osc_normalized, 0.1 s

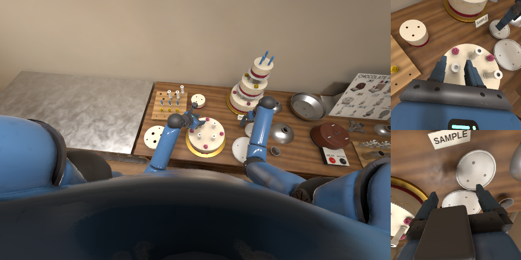R 515 -300 110, 0 0 -100, 0 -100 0, 94. L 478 19 181, 51 -48 -71, -69 -72 -2, 44. Base. Camera 91 6 854, 42 5 -90, 11 -99 0

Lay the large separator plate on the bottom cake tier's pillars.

[0.000, 0.000, 0.000, 0.000, 0.000, 0.000, -1.00, -0.007, 0.124, 0.007, 0.080, 0.006, 0.027, 0.07, 0.000, 0.000, 0.000]
